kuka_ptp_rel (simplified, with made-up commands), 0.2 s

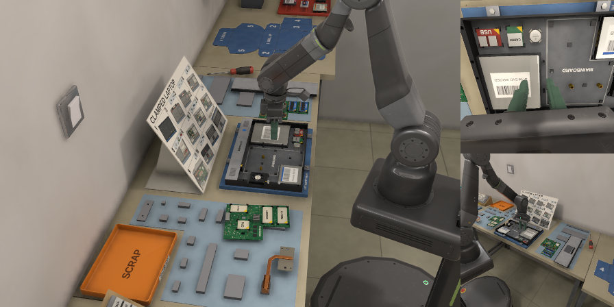R joints -6 33 102 -1 45 -15, 477 -20 870, 0 -1 -100, -37 93 -1, 29. Torso joints 416. Base. Camera -28 1139 1744, 40 -69 -60, -87 -48 -2

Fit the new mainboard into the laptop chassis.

PTP_REL {A1 -6.56, A2 -1.20, A3 2.01, A4 0.13, A5 -0.59, A6 6.07}
